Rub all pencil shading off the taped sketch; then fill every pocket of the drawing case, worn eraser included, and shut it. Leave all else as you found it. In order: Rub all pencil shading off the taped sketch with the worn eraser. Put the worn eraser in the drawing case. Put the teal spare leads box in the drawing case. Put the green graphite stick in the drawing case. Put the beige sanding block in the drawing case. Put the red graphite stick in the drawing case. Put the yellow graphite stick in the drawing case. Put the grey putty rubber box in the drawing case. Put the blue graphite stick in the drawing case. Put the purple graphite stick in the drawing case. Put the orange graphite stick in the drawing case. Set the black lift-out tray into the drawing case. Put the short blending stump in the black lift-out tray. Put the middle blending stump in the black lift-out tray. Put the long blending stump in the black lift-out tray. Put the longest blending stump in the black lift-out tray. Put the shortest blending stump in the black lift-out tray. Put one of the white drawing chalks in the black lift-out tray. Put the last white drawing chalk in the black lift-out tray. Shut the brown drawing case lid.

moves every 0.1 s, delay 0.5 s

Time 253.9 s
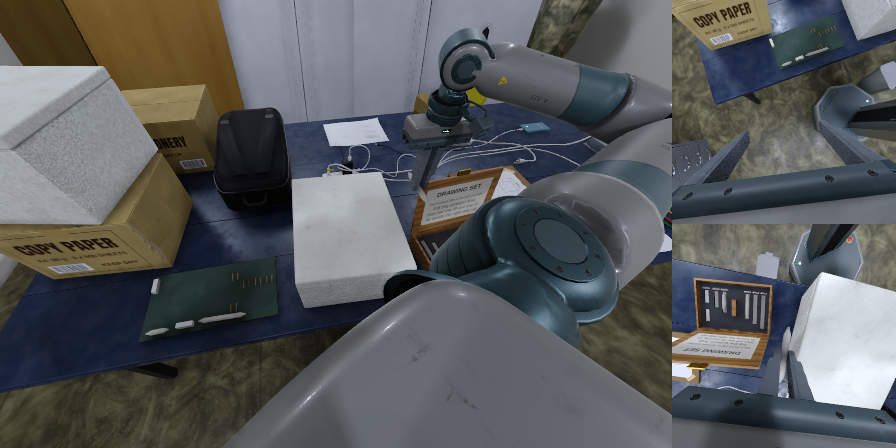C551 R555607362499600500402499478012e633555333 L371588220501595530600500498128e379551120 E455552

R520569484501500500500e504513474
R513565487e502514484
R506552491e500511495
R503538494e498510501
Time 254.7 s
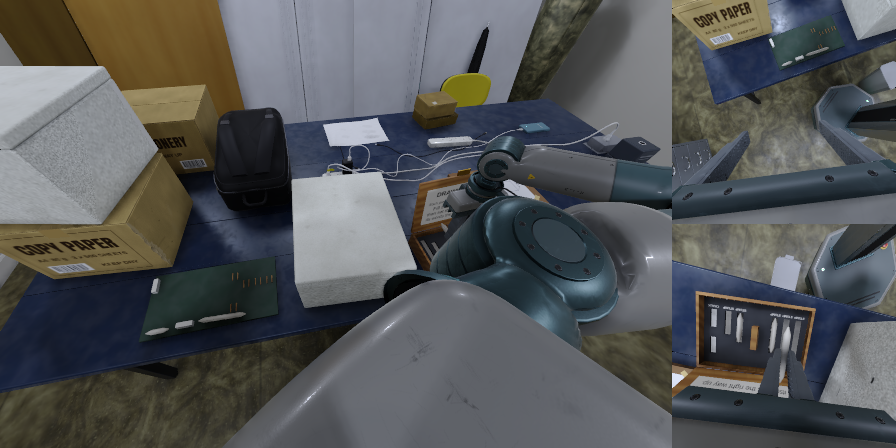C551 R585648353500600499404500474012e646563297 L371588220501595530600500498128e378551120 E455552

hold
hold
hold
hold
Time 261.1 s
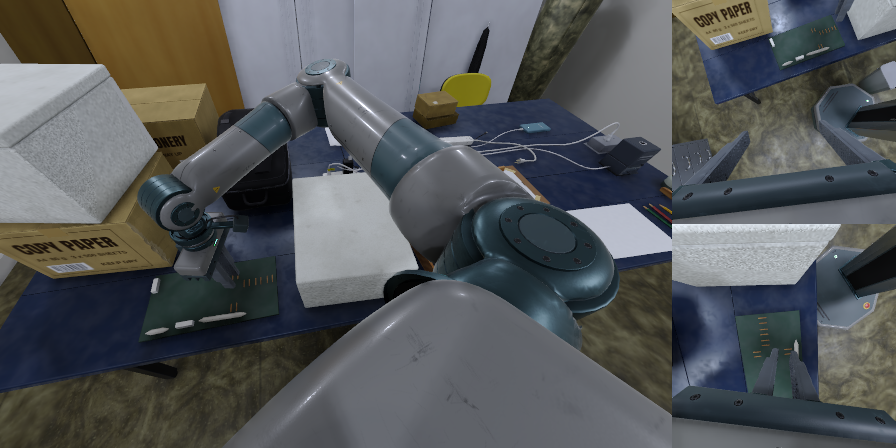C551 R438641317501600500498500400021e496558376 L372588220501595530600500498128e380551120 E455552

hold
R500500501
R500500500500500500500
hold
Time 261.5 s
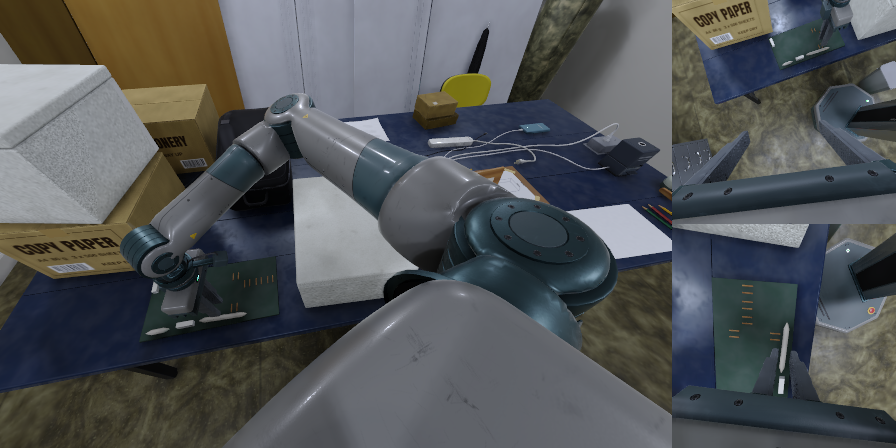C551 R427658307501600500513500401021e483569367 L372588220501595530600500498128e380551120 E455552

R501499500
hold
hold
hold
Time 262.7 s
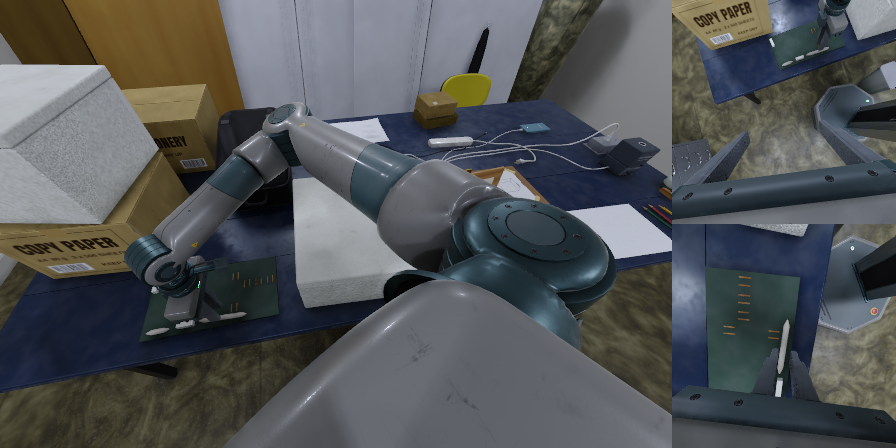C551 R425662307500600500515500401021e482572366 L372588220501595530600500498128e380551120 E455552

hold
R502509500
R501518500
R501522500
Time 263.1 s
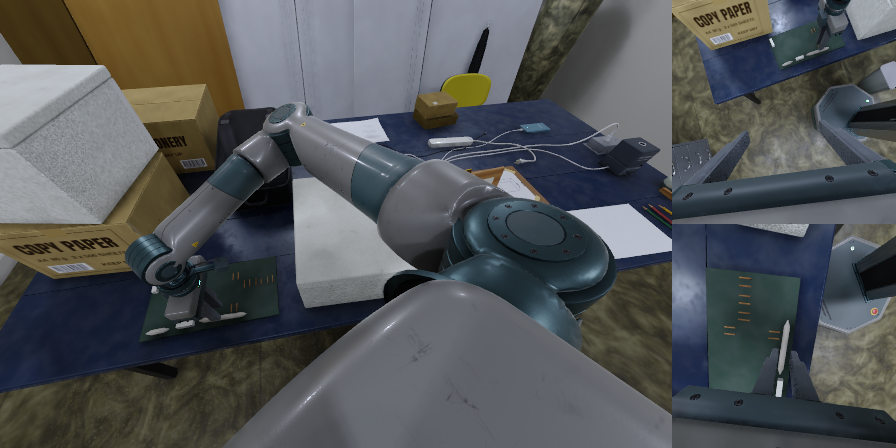C551 R425662307500600500515500401021e482572366 L372588220501595530600500498128e380551120 E455552

R501520500
R502517500
R502514500
R501509500
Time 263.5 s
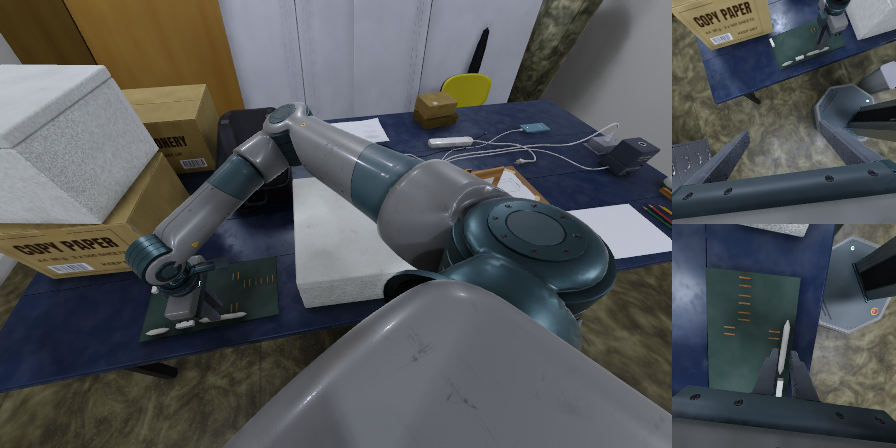C551 R425662307500600500515500401021e482572366 L372588220501595530600500498128e380551120 E455552

R501505500
hold
hold
R501499500500500501488
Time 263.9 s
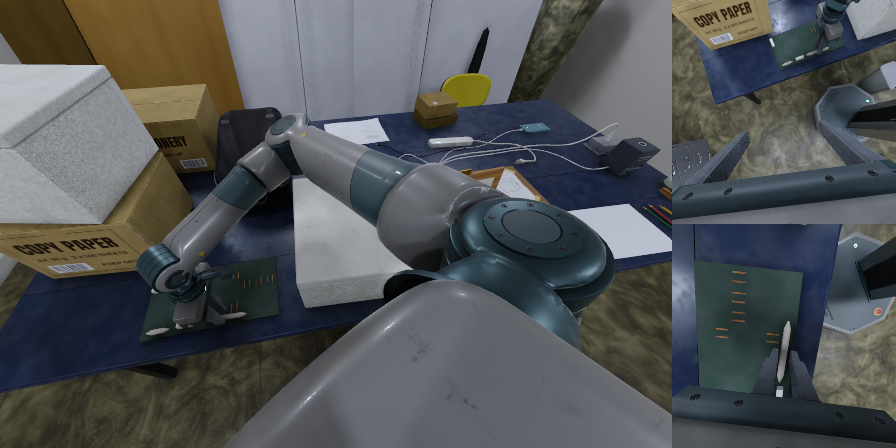C551 R425670307501600500515500401021e482577364 L372588220501595530600500498128e380551120 E455552

hold
hold
hold
hold
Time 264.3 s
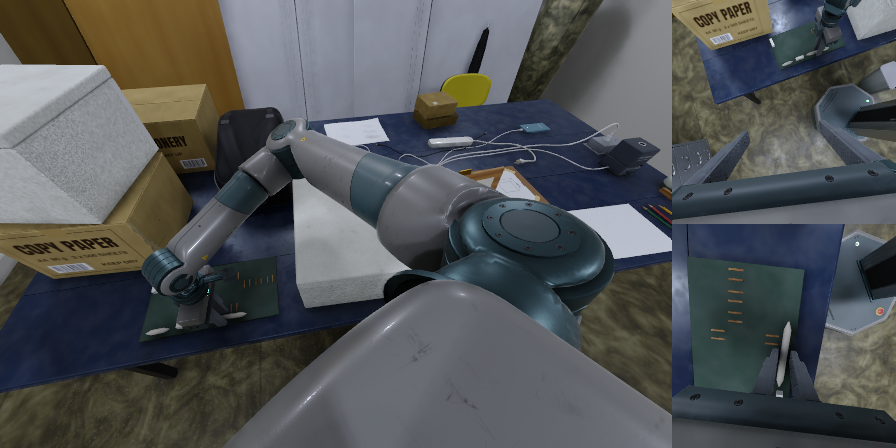C551 R425673307500600500515500401021e482579364 L372588220501595530600500498128e380551120 E455552

hold
R501491501
R502481503500501500500
R506464507
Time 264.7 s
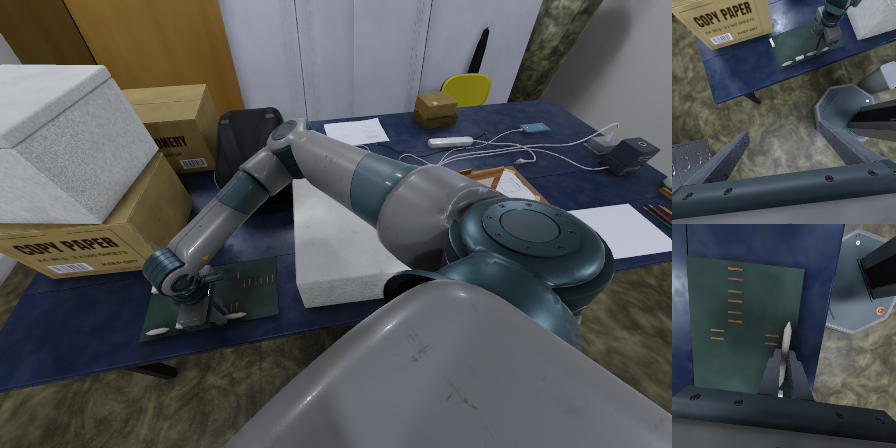C551 R425673307500600500515500401012e483579364 L372588220501595530600500498128e380551120 E455552

R513451511e510464515
R522439518500503500500e521456522
R530435524500507499500
R537434528499510499500
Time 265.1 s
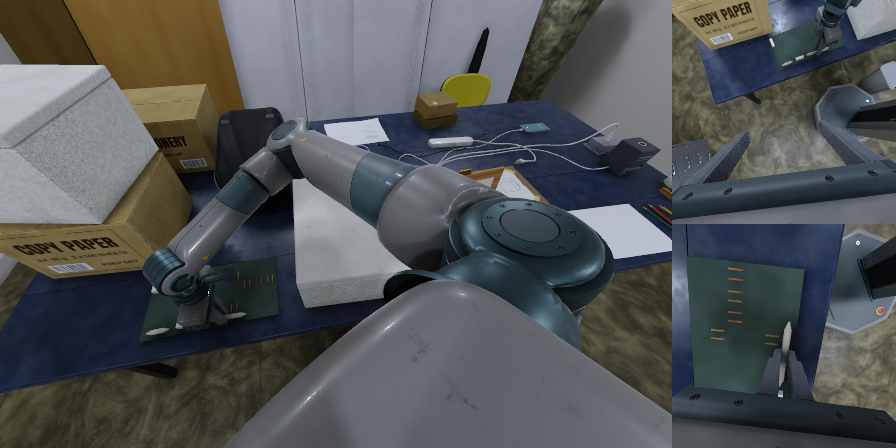C551 R426672307500600500515500401012e483579364 L372588220501595530600500498128e380551120 E455552

R542436531499511499500
R546438532500512499500
R548441532500512499500
R551444532500513499500e562461517
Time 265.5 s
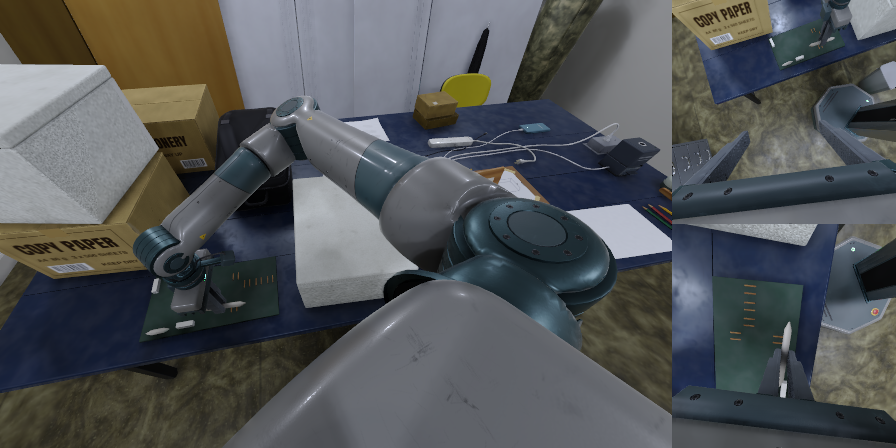C551 R429657311499600500514501401012e487568370 L372588220501595530600500498128e380551120 E455552

R554447531500513499500
R557449531500514499500
R560452531500514499500
R563455531500514499500
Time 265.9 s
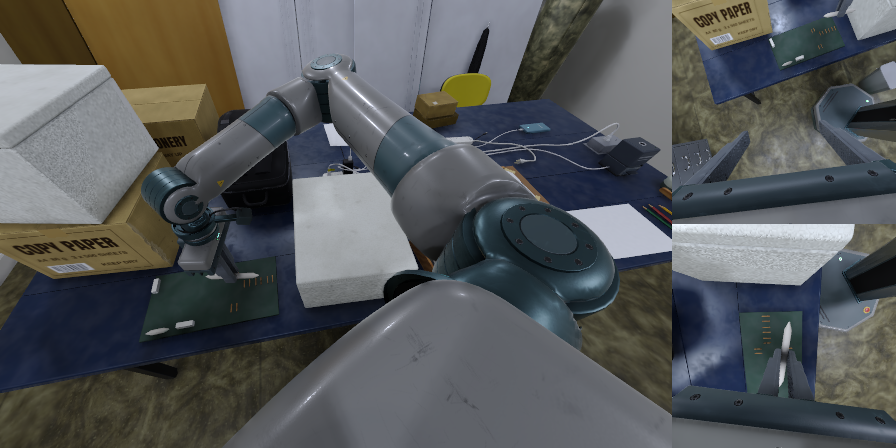C551 R442634321499600500501500400012e504553379 L372588220501595530600500498128e380551119 E455552

R566459531500514499500
R568463530500515499500e588490490
R570466529500515499500e588496484
R572471527500515499500e588503478
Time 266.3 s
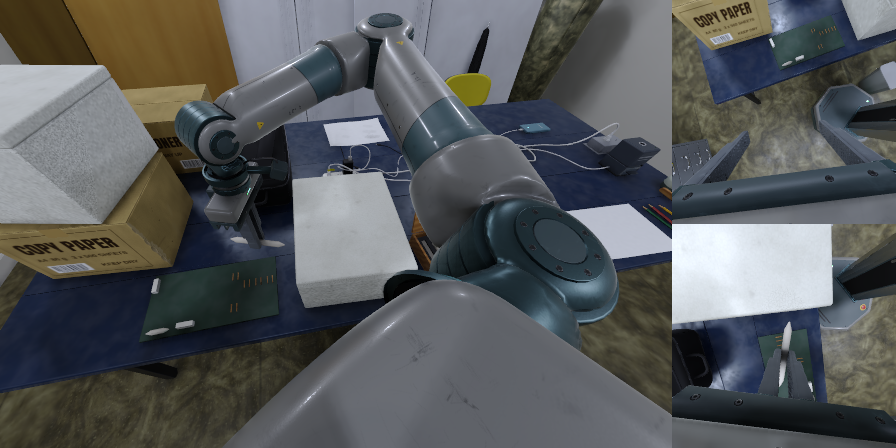C551 R460615332499600500485500401012e528540384 L372588219501595530600500498128e380552119 E455552

R575476526500515499500
R577482524500516499500
R579487523500516499500
R580495520500516499500
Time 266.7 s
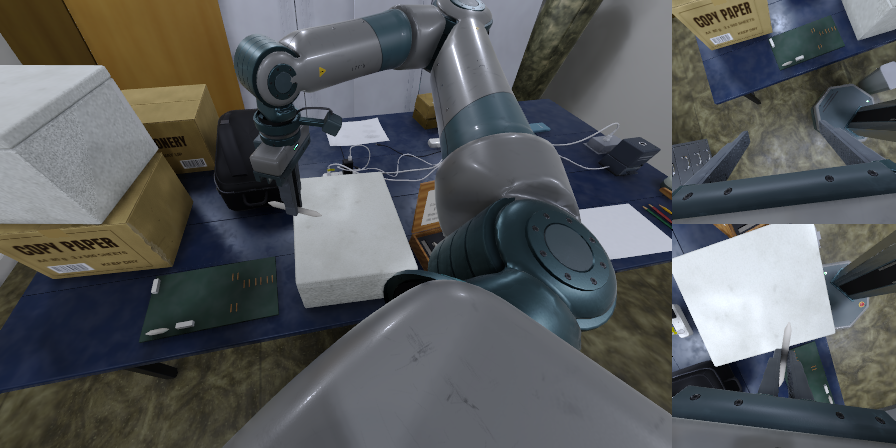C551 R483600343499600500468500405012e558535383 L371588219501595530600500498128e380552119 E455552

R581502518500516498500
R580511514500516498500
R579519511500517499500e561541436
R576530507500517499500e554541432
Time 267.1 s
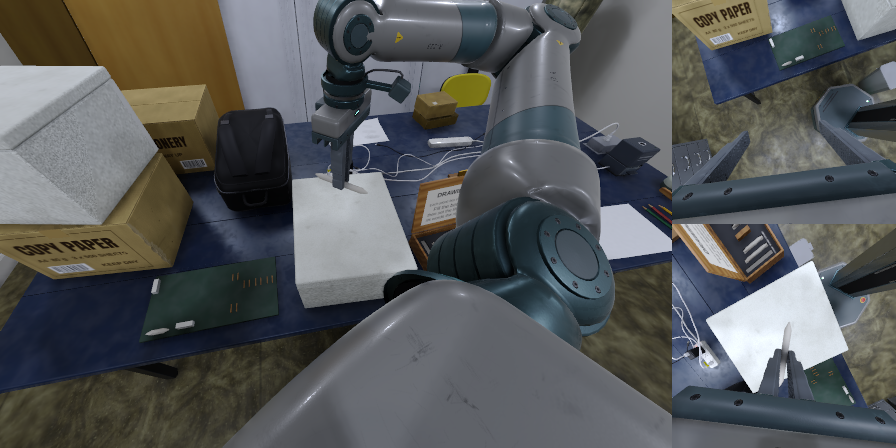C551 R508591352499600500451500413012e590539373 L371588220501595530600500498128e379552119 E455552

R571539503500516499500e550536427
R563547499500516499500e542524427
R556552495500515499500
R547559491500515499500
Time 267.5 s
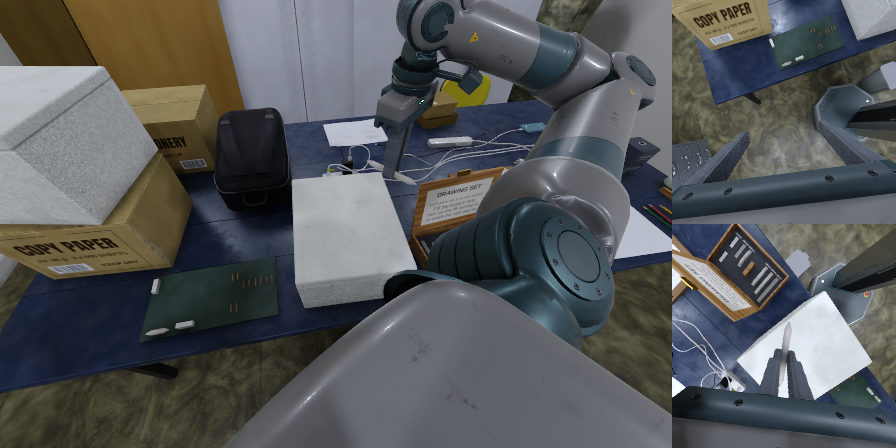C551 R536591359499600500435500424012e616551355 L371588220501595530600500498128e379552119 E455552

R539565488501515499500e521516439
R530571486501515499500e514517449
R521575484501515500500e509518457
R512574484500514500500e505517470
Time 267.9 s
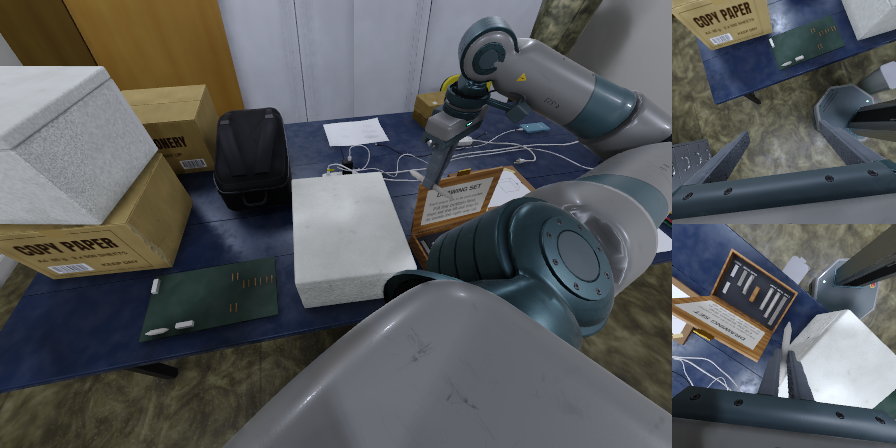C551 R560604361499600500421499439012e635564330 L371588220501595530600500498128e379551120 E455552

R505570485500513500500e501518481
R501557489501510500500e499516489
R499542493501508500500e498513495
R499525496e498509498
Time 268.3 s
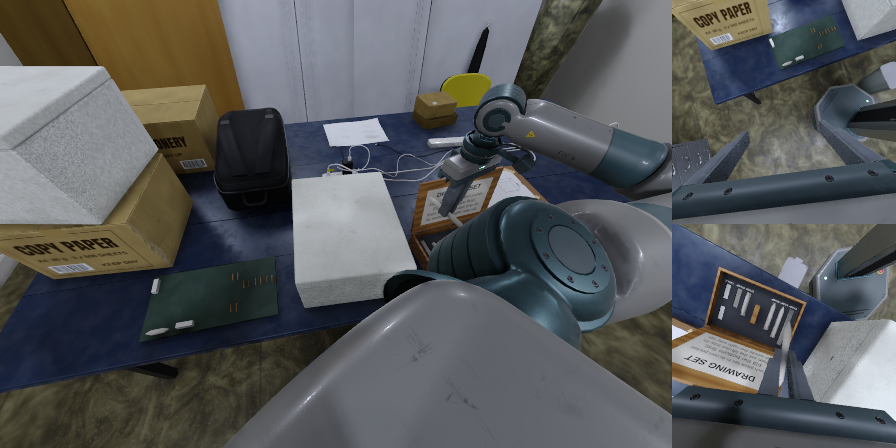C551 R575626357500600500411500455012e643569308 L371588220501595530600500498128e378551120 E455552

hold
hold
hold
hold
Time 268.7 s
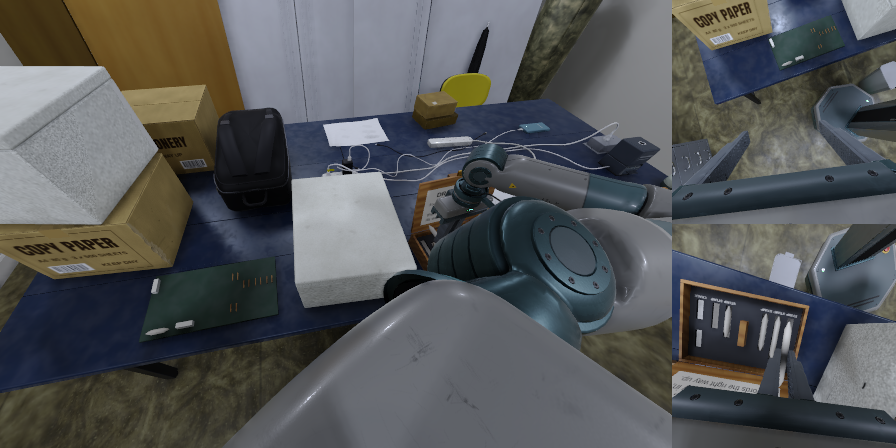C551 R578652352500600499405500469012e644575300 L371588220501595530600500498128e378551120 E455552

hold
hold
hold
hold
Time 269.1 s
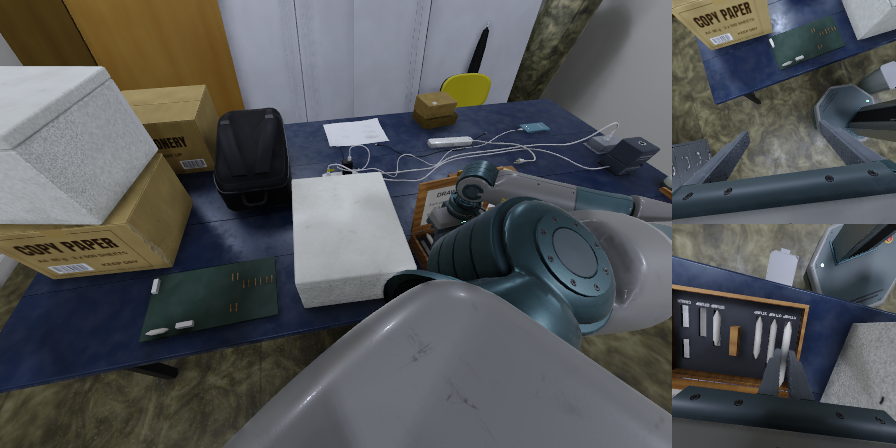C551 R578658351500600500404500473012e643578299 L371588220501595530600500498128e378551120 E455552

R500500499
hold
hold
hold
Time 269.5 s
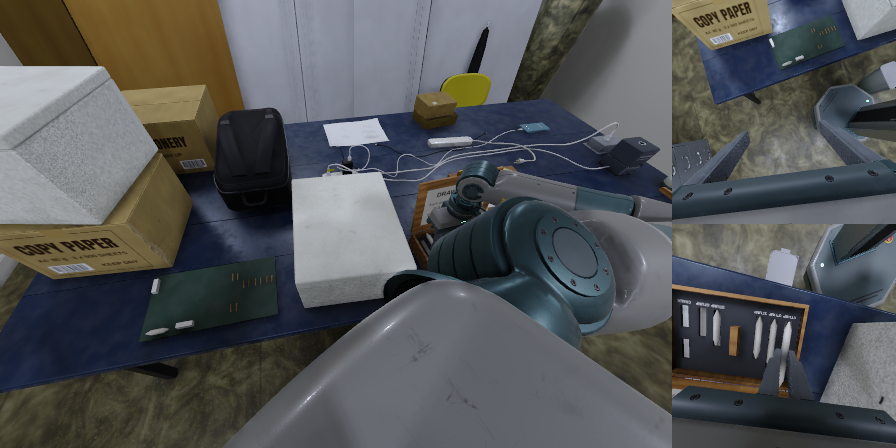C551 R578658351500600500404500473012e643578299 L371588220501595530600500498128e378551120 E455552

hold
hold
hold
R499508501
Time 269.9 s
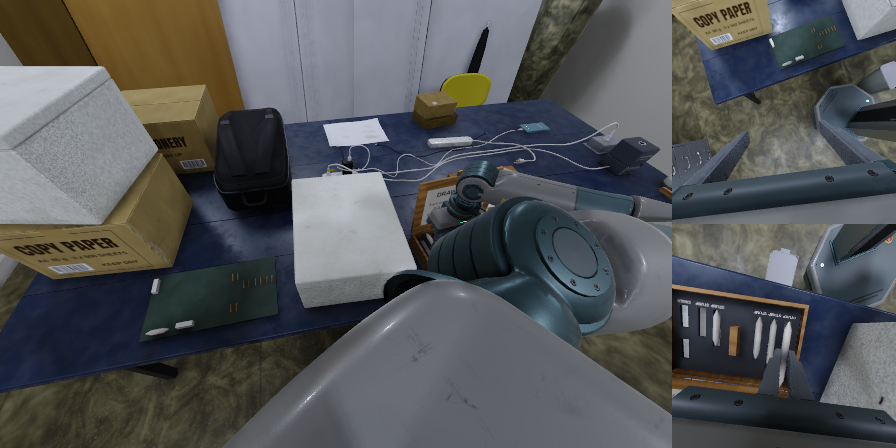C551 R578658351500600500404500473012e643578299 L371588220501595530600500498128e378551120 E455552

R498515501
R499519501
R500517501
R500515500
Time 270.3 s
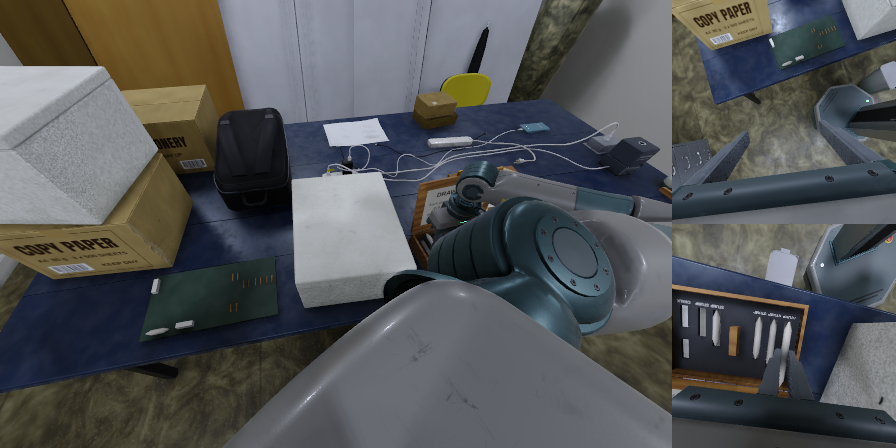C551 R578658351500600500404500473012e643578299 L371588220501595530600500498128e378551120 E455552

R500513500e498507500
hold
hold
R501501499
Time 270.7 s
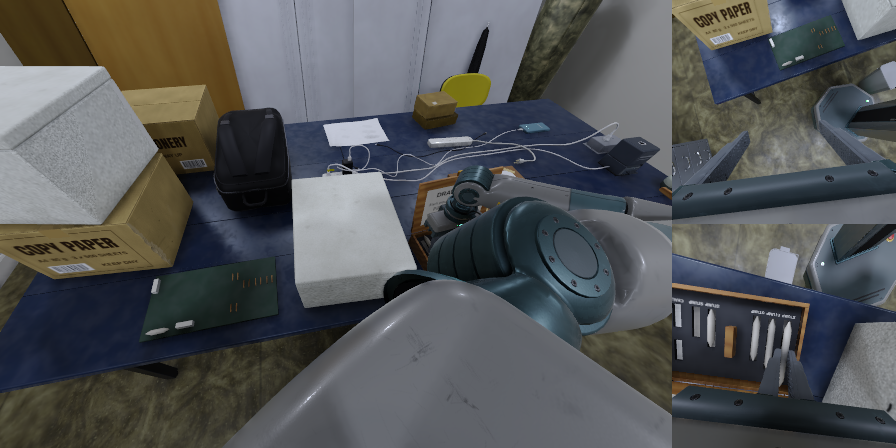C551 R577663352500600500404500473012e643578301 L371588220501595530600500498128e379551120 E455552

hold
hold
R500499500500500500506
hold
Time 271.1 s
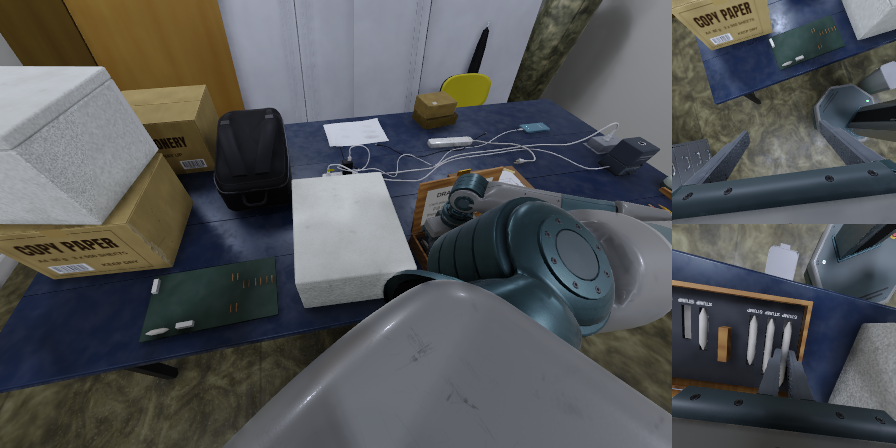C551 R577668352500600500404500473012e642580301 L371588220501595530600500498128e379551120 E455552

hold
hold
R501498500
R501491500
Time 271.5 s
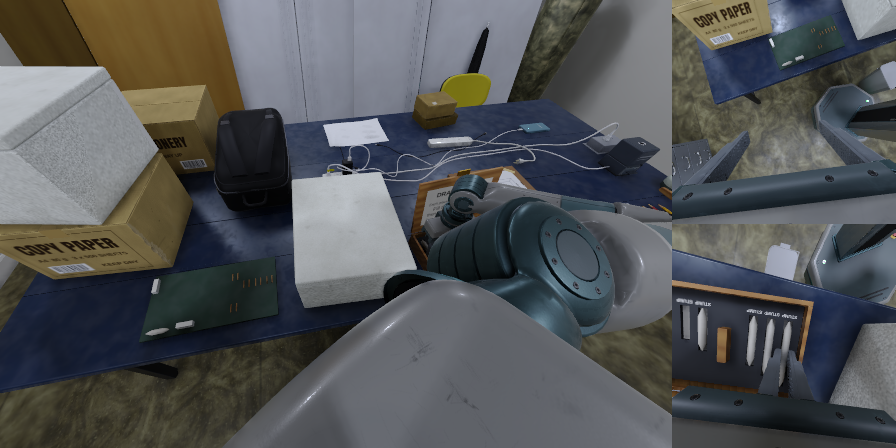C551 R577668352500600500404500473012e642581301 L371588220501595530600500498128e379551120 E455552

R500481500
R497465503500497500500e502489504
R492451509500493500500e501486512
R485440515500489500500e498484524
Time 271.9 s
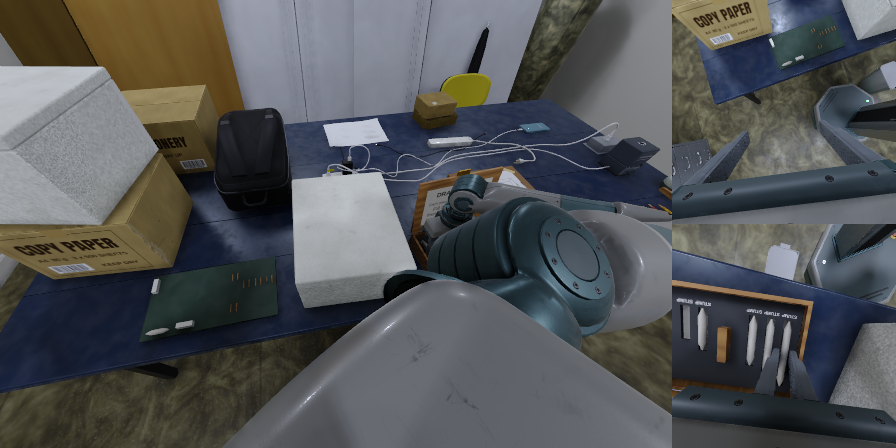C551 R577668352500600500404500473018e642581301 L371588220501595530600500498128e379551120 E455552

R478435520500488500503e493483537
R470434522500487500500e488483548
R464435522500486500500e481482557
R456438520500486500500e475481564
